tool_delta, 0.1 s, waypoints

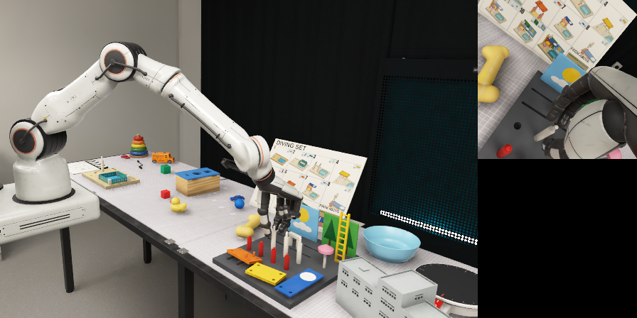R 120 495 1094, 0 100 0, 73 0 69, 27, tips 21 43 177, 34 90 178, 9 91 178, -14 57 93, -31 56 84. Base. Camera 587, 1 25 97, 100 -3 0

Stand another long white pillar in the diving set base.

R500500516500500500499t499500500r500500499l500500500 B500500500
